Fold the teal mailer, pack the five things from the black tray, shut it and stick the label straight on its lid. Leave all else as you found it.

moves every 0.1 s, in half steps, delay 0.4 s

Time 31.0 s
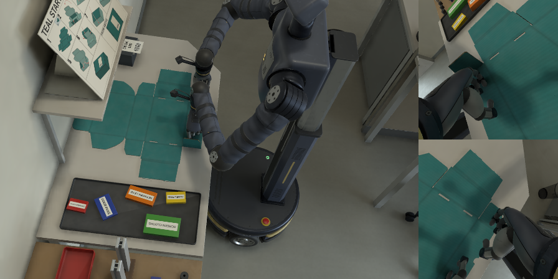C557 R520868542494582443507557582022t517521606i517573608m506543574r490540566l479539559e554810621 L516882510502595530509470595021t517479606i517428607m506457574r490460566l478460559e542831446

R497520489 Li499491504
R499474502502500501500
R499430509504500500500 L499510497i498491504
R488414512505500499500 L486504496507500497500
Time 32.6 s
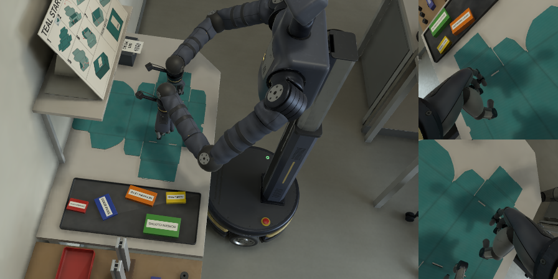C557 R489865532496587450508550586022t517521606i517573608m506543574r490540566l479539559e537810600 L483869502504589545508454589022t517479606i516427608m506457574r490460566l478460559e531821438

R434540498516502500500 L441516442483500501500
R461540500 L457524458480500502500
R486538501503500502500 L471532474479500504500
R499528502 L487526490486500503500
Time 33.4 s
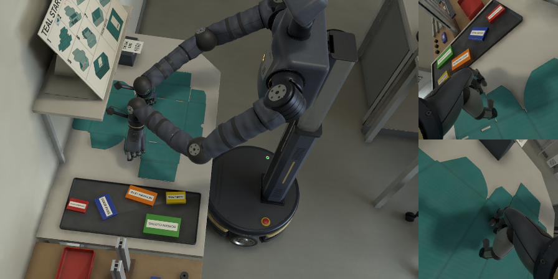C557 R463882532498595470509530595022t517521606i517572607m506543574r490540566l479539559e525803565 L458877477503598522509478597022t517479606i516427608m506457574r490460566l478460559e521811441

R501510498i499503502
L499500502
L499502502
Ri499503502 L496516502496500500500
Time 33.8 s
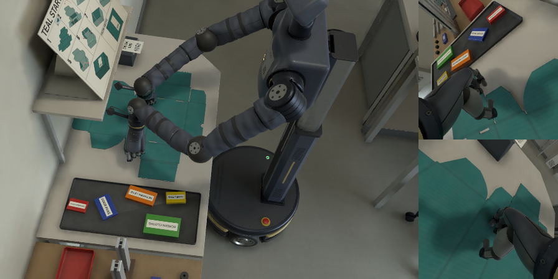C557 R463883532497596471509530595022t517521606i517571607m506543574r490540566l479539559e525803564 L458877477502598521509479597022t517479606i516427608m506457574r490460566l478460559e521812442

L495532504493502500500
L497534505
Ri499503503 L500528504497500501500
Ri499504503 L499516502
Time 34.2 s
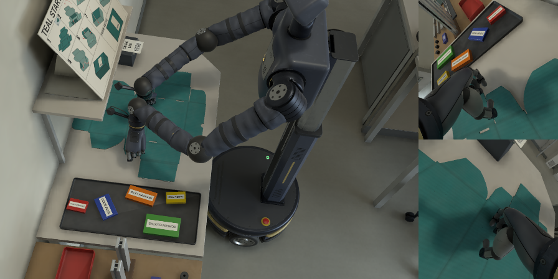C557 R463883532497596471509529595022t517521606i517572607m506543574r490540566l479539559e525803563 L458878477502598521509479597022t517479606i516427608m506457574r490460566l478460559e521812442

L498508503
hold
hold
Ri499504503 L498504511
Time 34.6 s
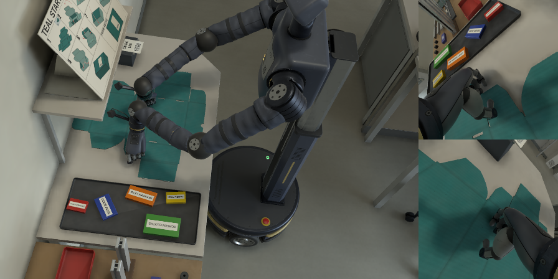C557 R463883532497596471509529595022t517521606i517572607m506543574r490540566l479539559e525803564 L458884477502599517510483598022t517479606i516427608m506457574r490460566l478460559e521813446

L499504518
Ri499505503 L501504522
R502512501 L501504522
hold
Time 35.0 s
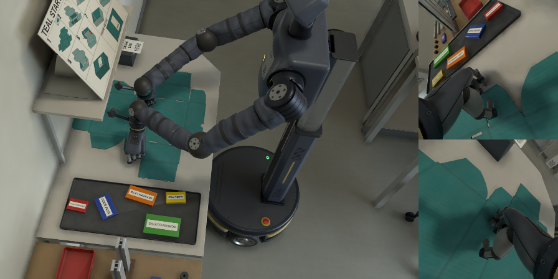C557 R463882532497596471508530595022t517521606i517572607m506543574r490540566l479539559e525803564 L458884478501599517509483598022t517479606i517427607m506457574r490460566l478460559e521813447

L499504509
Li501504500
hold
L500504507i501505500
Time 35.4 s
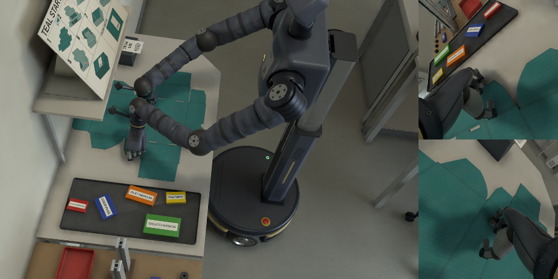C557 R463882532497596471508530595022t517521606i517572607m506543574r490540566l479539559e525803564 L458884481501599516509484598023t517479606i516425608m506457574r490460566l478460559e521813450

Ri499506503 L500504512i501506500
L501500514503502499500
L499488513505502499500i500507499
L499474509511500497500e497490477
L498460511518500497500i501508498
Ri499504502 L499456513523500497500i501508498
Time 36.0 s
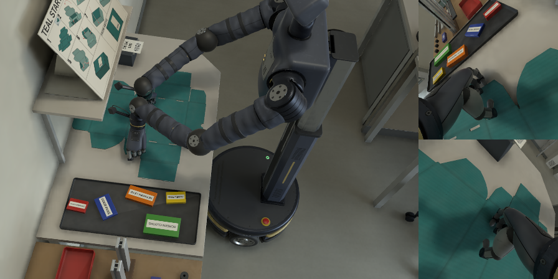C557 R463882532497596471508529595023t517521606i517573608m506543574r490540566l479539559e525803564 L458884481501599517509483598023t517479606i517424608m506457574r490460566l478460559e521813450

L499472513517500499500
Ri499503502 Li501507498
L499500509
R502512497 L500502507
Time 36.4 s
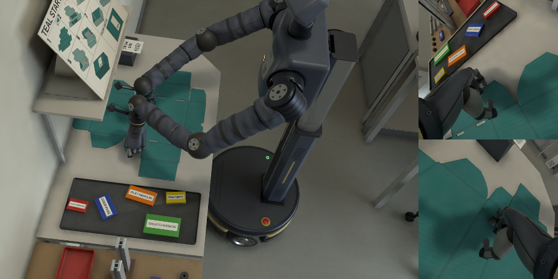C557 R463882532497596471509529595023t517521606i516574608m506543574r490540566l479539559e525802564 L458877483502597526509474596022t517479606i516426609m506457574r490460566l478460559e520812446

Ri499502502
hold
Ri500501503 L498504503i500504499
L497510486i500503499
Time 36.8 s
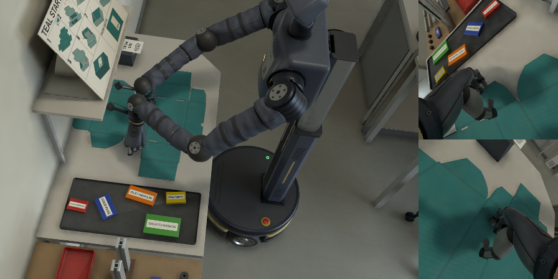C557 R463882532497596471508529595023t517521606i516574608m506543574r490540566l479539559e525802564 L458874483503595530509470595021t517479606i517429607m506457574r490460566l478460559e521811443

L495520469i500502500
L496536472i500499501
R502512497i500502502 L497544489i499496501
L500528516505500499500
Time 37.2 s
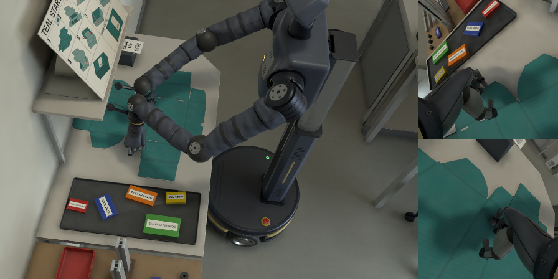C557 R463882532497596471509529595023t517521606i516574608m506543574r490540566l479539559e525802563 L458875483503595530509469595020t517479606i517430607m506457574r490460566l478460559e521811442

L499502532510500499500
Ri499501502 L499474532514500499500
L500456528519500500500
L499448532523500497500e494488483
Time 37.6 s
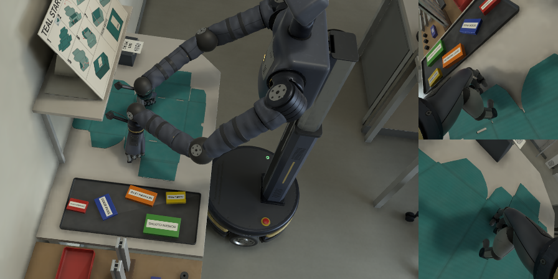C557 R463882532497596471509529595023t517521606i517573608m506543574r490540566l479539559e525802564 L458882479503595531509469594021t517479606i517429607m506457574r490460566l478460559e522813441

L501448545523500497500
L503460562523502497500i500502500
R502512497 L505480573523502497500
L505506577523500497500
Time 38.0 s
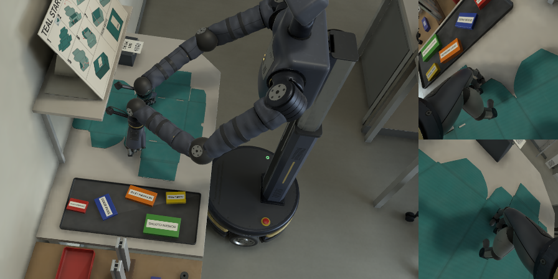C557 R463882532497596471509529595023t517521606i516573608m506543574r490540566l479539559e525802564 L458875486504590542509457590022t517479606i516426608m506457574r490460566l478460559e523813441

L504528572521500496500
L505544559518500497500
L504552544513500498500
L501542526
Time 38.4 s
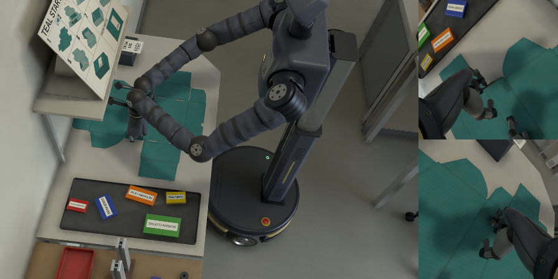C557 R463882532497596471509529595022t517521606i516573608m506543574r490540566l479539559e525802564 L459867501505582557508442581022t517479606i517427608m506457574r490460566l478460559e521812443

L498516511502500501500
Ri500501501 L499470497499500502500
R503510499 L498432492497500501500i500499501e487482476
R503502514494500499500 L494416490493500500500
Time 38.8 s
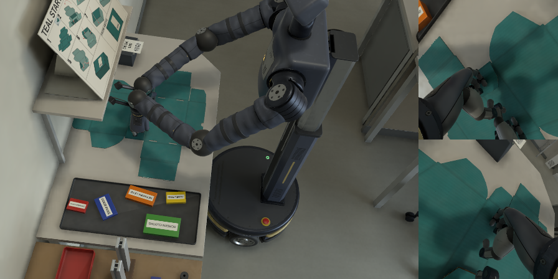C557 R463882532497596471509529595022t517521606i516573608m506543574r490540566l479539559e525802564 L461876513507575566507433574021t517479606i517428607m506457574r490460566l478460559e523816451

R505488535491500499500 L499428495488500500500i500499500
R507468567490502501500i499502501 L500466507483500501500
R508456588492502502500 L501506517478500501500
R508468600500500500500i500499499e511488599 L502538520473500503500
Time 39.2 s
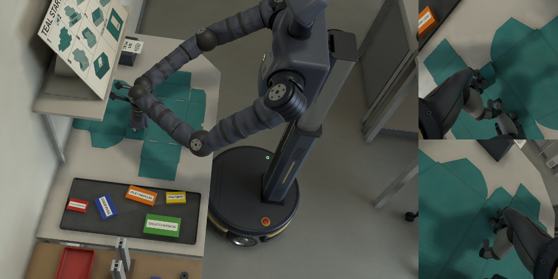C557 R463882532497595470509530595022t517521606i517572608m506543574r490540566l479539559e525803564 L460867512506576565508435575021t517479606i517428608m506457574r490460566l478460559e522815450

R510488601508500498500e511486576 L501556517470500503500
R509504598518500497500 L501568514468500502500
R509516591523500497500 L502572513467500504500
R507530558518500497500 L502564508477500503500
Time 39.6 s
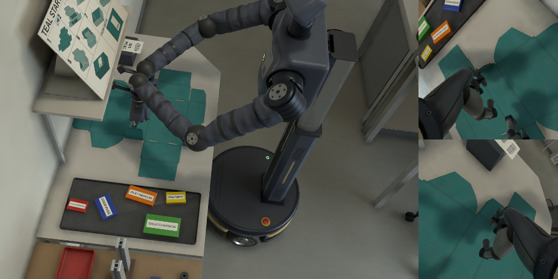C557 R464875548496594466509535593023t517521606i516574609m506543574r490540566l479539559e526803584 L460863513505584554508446584022t517479606i517427608m506457574r490460566l478460559e519811452

R506536522513500498500 L501550503e503496534
R503524502507500500500 L501530498499500502500e500496512
R502508497504500500500 Le499500502
R500502500
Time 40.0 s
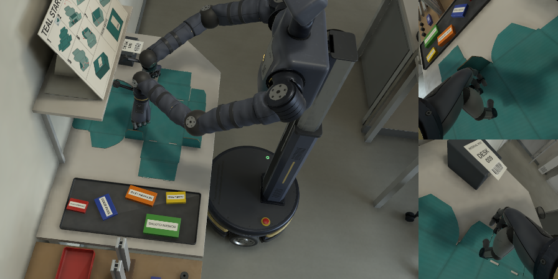C557 R466877569498598478510522597022t517521606i517573608m506543574r490540566l479539559e529801596 L461879516504594533509467594022t517479606i517427608m506457574r490460566l478460559e518810468

L500510500501500498500
Li499497502
hold
Li499496502
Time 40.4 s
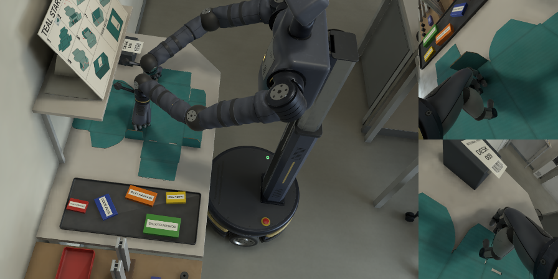C557 R467881570498599483510517598022t517521606i517573608m506543574r490540566l479539559e529803594 L461883516502595530510469595021t517479606i517430606m506457574r490460566l478460559e518809472

Li499496502
hold
R496502500 Li499495503
hold
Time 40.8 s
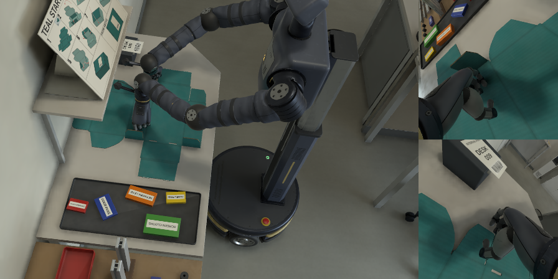C557 R467881570498599483510517598022t517521606i517573608m506543574r490540566l479539559e529803594 L460883516502595530510470595021t517479606i517429607m506457574r490460566l478460559e518809473

R498502496
Li499495503
R498502499
R497508501
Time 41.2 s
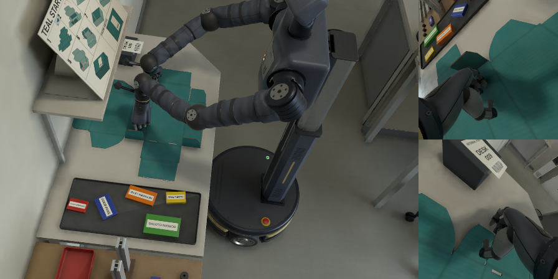C557 R467881570498598483510517598022t517521606i517573608m506543574r490540566l479539559e529803594 L460883516502595530510470595021t517479606i517429607m506457574r490460566l478460559e518809473

R497520498 Li499494503
R498520492
R496510484
R495506476
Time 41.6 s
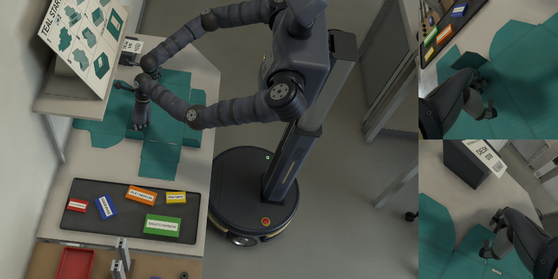C557 R467882570498598483510517598022t517521606i517573608m506543574r490540566l479539559e529803593 L460882516502595530510470595021t517479606i517428607m506457574r490460566l478460559e518809473

R496504472 Li499494503
R495500476
R498492485496498500500
R497482489493498500500i501495499 L503512499i499495503
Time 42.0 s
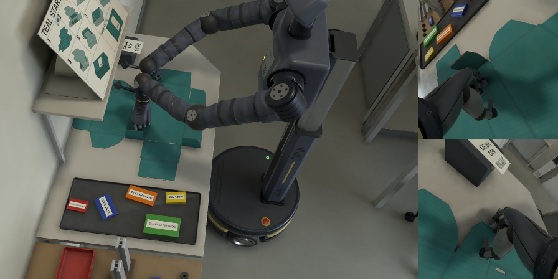C557 R466884568498599483510517598022t517521606i517573607m506543574r490540566l479539559e529804591 L460882516502595530510470595021t517479606i517428607m506457574r490460566l478460559e518809473

R497474493487500502500i501493498
R496468491483500501500i501492498e502484536
R497466489481500500500i501492498 Li499496503
R497472486486498501500i501491498
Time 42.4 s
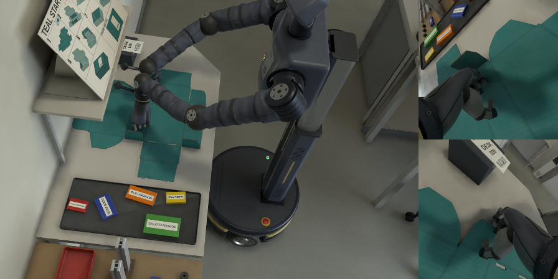C557 R466883565498598482509518598025t517521606i516578609m506543574r490540566l479539559e528804589 L460882516502595530510470595022t517479606i516427608m506457574r490460566l478460559e518809473

hold
R496498491496500500500i501492498
hold
Ri501493499 Li500497502
